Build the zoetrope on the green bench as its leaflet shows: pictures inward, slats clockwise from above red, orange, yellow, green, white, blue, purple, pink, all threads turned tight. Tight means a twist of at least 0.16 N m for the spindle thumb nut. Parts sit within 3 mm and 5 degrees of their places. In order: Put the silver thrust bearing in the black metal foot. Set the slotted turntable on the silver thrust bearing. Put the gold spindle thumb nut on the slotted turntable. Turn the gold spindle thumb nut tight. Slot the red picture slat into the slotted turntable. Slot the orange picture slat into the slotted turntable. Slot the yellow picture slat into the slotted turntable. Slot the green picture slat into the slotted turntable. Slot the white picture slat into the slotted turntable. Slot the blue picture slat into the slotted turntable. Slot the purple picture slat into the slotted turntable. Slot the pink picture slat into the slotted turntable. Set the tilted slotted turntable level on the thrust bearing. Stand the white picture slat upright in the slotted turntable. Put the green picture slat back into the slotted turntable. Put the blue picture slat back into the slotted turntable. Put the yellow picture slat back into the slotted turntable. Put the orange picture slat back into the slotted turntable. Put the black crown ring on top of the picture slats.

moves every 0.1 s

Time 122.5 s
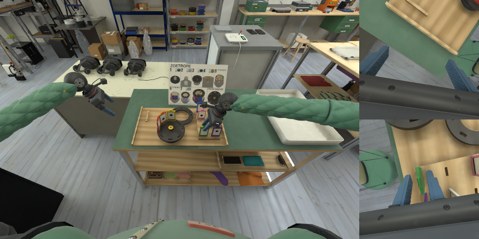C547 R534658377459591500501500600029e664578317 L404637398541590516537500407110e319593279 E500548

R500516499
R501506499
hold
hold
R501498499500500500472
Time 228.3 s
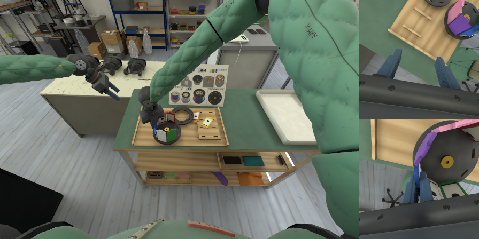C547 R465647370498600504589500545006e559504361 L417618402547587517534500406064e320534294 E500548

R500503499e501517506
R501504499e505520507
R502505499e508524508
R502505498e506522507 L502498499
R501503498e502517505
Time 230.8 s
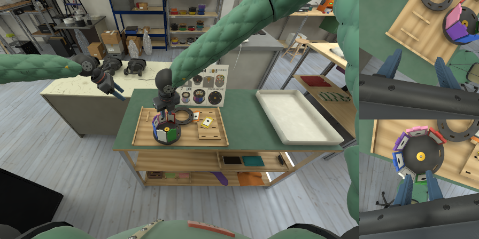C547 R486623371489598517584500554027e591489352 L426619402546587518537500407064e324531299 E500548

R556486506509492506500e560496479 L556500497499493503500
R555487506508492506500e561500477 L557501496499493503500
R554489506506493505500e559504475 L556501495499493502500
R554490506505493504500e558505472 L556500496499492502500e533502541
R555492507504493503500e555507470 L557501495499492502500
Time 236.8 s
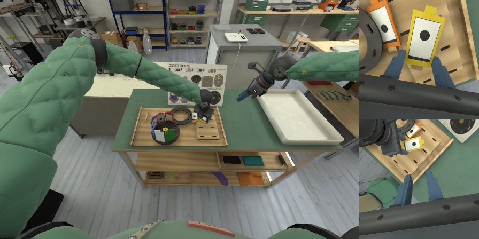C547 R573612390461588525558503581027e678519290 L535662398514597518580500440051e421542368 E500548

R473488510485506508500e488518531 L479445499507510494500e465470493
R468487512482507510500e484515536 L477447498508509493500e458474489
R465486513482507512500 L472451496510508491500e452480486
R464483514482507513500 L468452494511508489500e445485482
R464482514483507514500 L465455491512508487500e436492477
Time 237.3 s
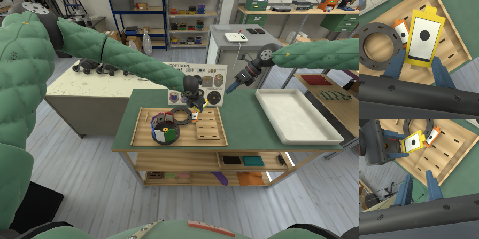C548 R558606396447584504564537568027e671524305 L523636397531590530570500428051e395527360 E500548

R464482513483507516500 L463457489512508486500e434501473
R465482514485507517500 L463462487512507486500e434510470
R465483515486508517500 L465466488511506486500e438513468
R461486514486508517500 L472474490509505489500
R458489510488507517500 L481482494506503492500
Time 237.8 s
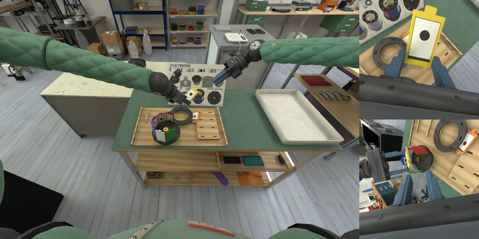C547 R540598404424565491555571544027e665531317 L507617392554573542561501421051e363529344 E500548

R455498502492505513500 L490491497
R459507494496503508500 L497497499501501498500
R467509490
R479507491e488505514 L499499498500500500500
R488503493 L499498497
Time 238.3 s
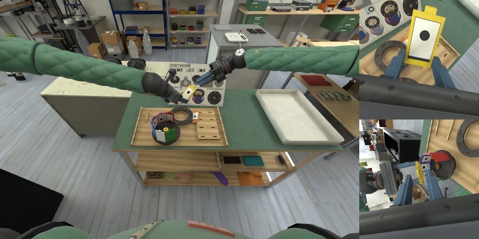C548 R522600403416553490547581535027e659538325 L504615391558569543559500419051e357531340 E500548

R495500496500500500500
hold
hold
R499499499
hold
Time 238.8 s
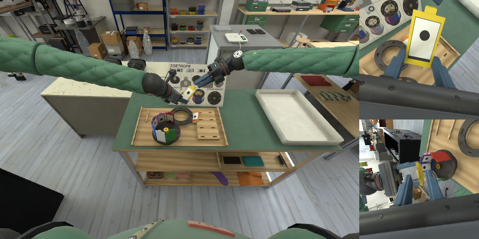C547 R521601403416553490547581535027e658538326 L504615392558569543559500420051e357532341 E500548

L500500499
hold
hold
hold
R494502497500500500496 L499499498
R490506495
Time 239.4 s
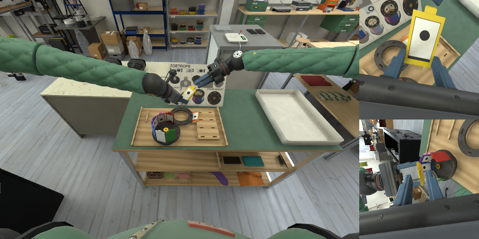C547 R520602402416553490547581535027e658538326 L504616392558569543559500420051e358532341 E500548

R486509494
R486508494
R485509493
R485509493
R486508494
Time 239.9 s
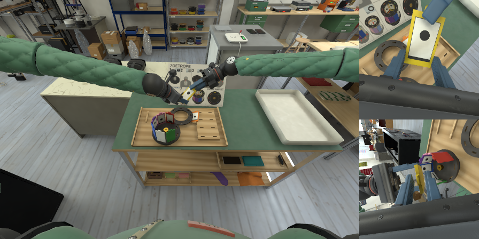C547 R513607399416553490547581535023e655540329 L504616392558569543559500420051e358532341 E500548

R489506495
R493503496
hold
hold
R500498499501500500478
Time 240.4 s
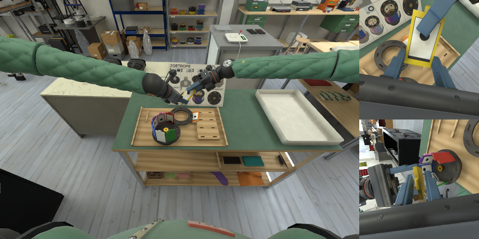C547 R510609398416553490547581535023e654541331 L504616391558569543559500420051e358532341 E500548

hold
hold
hold
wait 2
L499499498500500500520
hold
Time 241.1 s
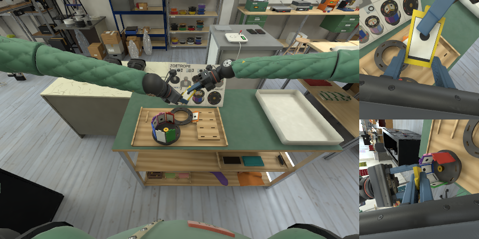C547 R510609398416553490547581536006e654541331 L504616392558570543559501420051e358532341 E500548

hold
hold
L497495496
L491488492
L481479488e487482486
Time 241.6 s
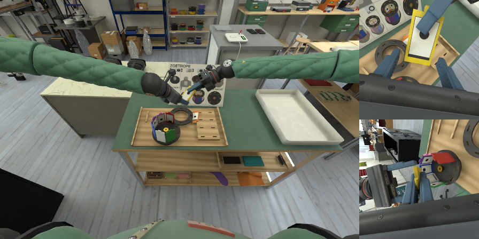C548 R510609398416553490547581536006e653541330 L503614390558570543559500420071e356531339 E500548

L470471484499500501500e481471477
R498500496500502496500e491490507 L461477491498500503493e480465474
R498504494501505489500 L455492507495501507500e489465480
R498507493502508483500e478452512 L455509523493502509500e495481490
R499509492502510479500e472447513 L456519533492501510500e497503498
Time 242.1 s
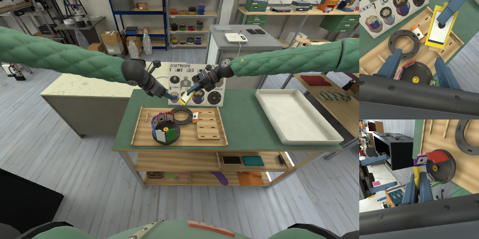C547 R510611397423563496559574533006e650528333 L483607392552576538559501419064e346517327 E500548

R499510491501511478500e466445514 L459524533492501510500e499517504
R499510490501512478500e458442515 L461523532492501511500e503514507
R500509488501512478500e452444515 L468517526494501509500e507507509
R500509485501512478500e447448515 L477513518496501507500e508506509
R500509483501513479500e445457515 L487506509498500504500e507505508
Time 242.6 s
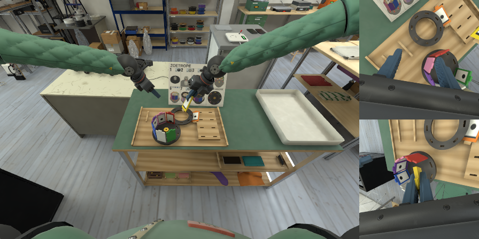C548 R510617391452587510587545519006e630497336 L466618406540587527557500418064e346521327 E500548

R500511482501514480500e448471516 L495502503e506504507
R499512480503515481500e456487517
R498514477505517482500e464503520
R497516476507518485500e473518522
R496517474509518487500e477529525
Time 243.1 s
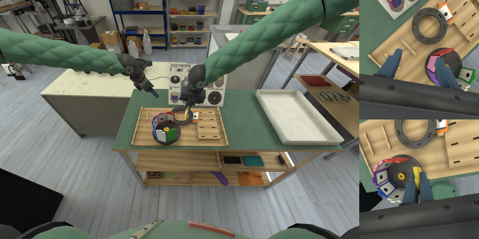C547 R509623382487596525599514494006e611489344 L465619408539588527557500418064e347521328 E500548

R493519473511517489500e477540529
R490521473511517489500e472550533
R486526479508514490500e471558533
R481532489505509494500e469554528
R480530500502504497500
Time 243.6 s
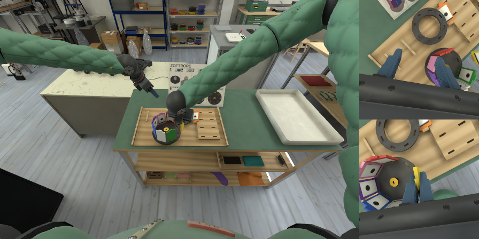C547 R503637372512591539595500470006e597511358 L465619408539588527557500418064e347521328 E500548

R483524503501501499500
R489518502
R496513500
R500508499
R501503499
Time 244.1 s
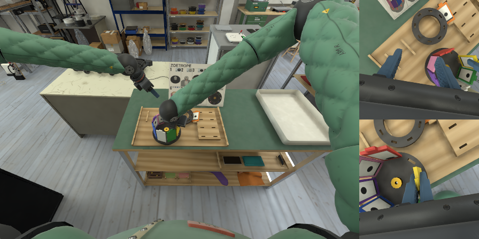C548 R497646373514591540595499469006e590520362 L465619408539588527557500418064e347520328 E500548

hold
hold
hold
hold
hold
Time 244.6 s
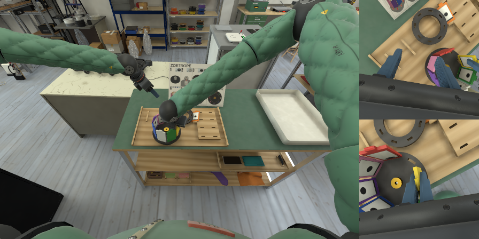C547 R497646373513591540595499469006e590520362 L465619408539588527557500418064e347520328 E500548

R503498499 L503498498
hold
hold
R502499498
L501498498
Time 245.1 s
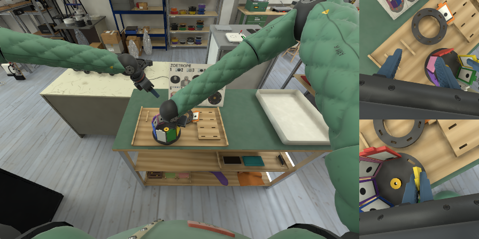C547 R498646373513591540595500469006e590520362 L465619408539588527557500418064e347520328 E500548

R501499499
R500500499
R500501499500500501500
R501503499e498505502
R501504499
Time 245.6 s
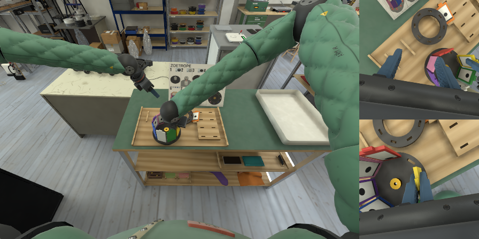C548 R498648373513591540595500469006e591521362 L465619408539588527557500418064e347521328 E500548

R501505498
R501505498
R501504499
hold
hold
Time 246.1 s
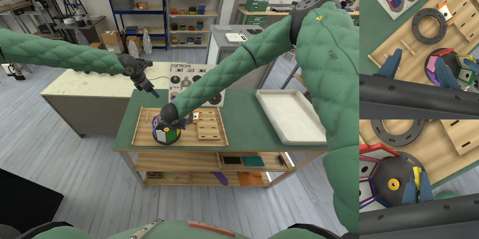C548 R498651373513591540595500469006e590523363 L465619408539588527557500418064e347521328 E500548

hold
R501499498
R501500499500500500517
R501500499
hold
hold
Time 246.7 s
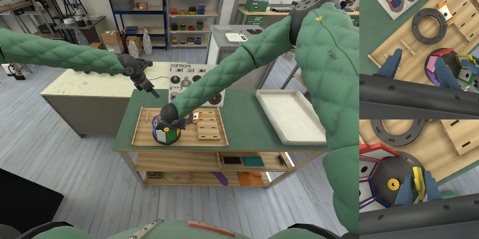C547 R498651373513591540595500469023e590524363 L465619408539588527557500418064e347521328 E500548

hold
hold
hold
R500489494 L501498499500500500536
R498478489e500488497
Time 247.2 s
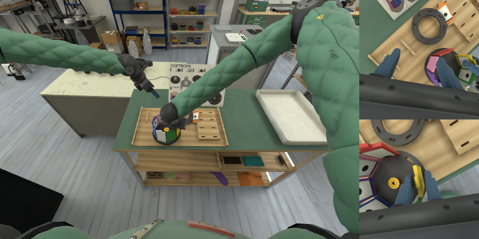C548 R497648372513591540595500469023e590523363 L465619408539588527557500418081e347521328 E500548

R497465487e501478495
R499458486500499500504e505473492
R508454490500495500500e519469487
R520460494498490500500e534472482 L503500498500501501500
R531470498497485501500e546478478 L512500500500503501500
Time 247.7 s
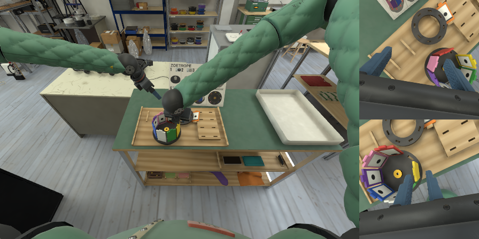C547 R502628368509591540598500479027e598507357 L466619408539588526556500417100e348520328 E500548

R537479499497481501500e553483475 L523502502500507502500
R540486499497480500500e558498475 L535506504500511503500
R540486500497480500500e566512472 L543507506500514504500
R542486503498481500500 L548508506500516505500
R544486505499481500500 L551509506500518505500
